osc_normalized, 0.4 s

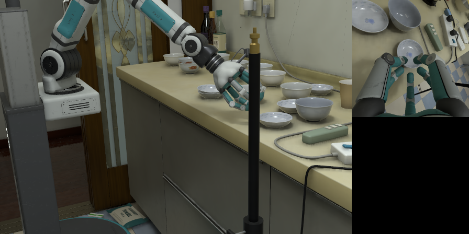R 527 -548 335, 48 -57 -66, -86 -46 -23, 33, tips 0 -24 147, 23 -7 146, 15 20 146, -14 20 147, -23 -7 147. Base. Camera -220 -1626 695, 39 87 -30, 91 -42 -5

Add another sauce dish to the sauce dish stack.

[0.040, -0.067, -0.201, 0.000, 0.000, 0.000, 0.59, 0.000, 0.000, 0.000, 0.000, 0.000, 0.000, 0.000, 0.000, 0.000, 0.000, 0.000, 0.000, 0.000, 0.000, 0.000, 0.000, 0.000, 0.000]
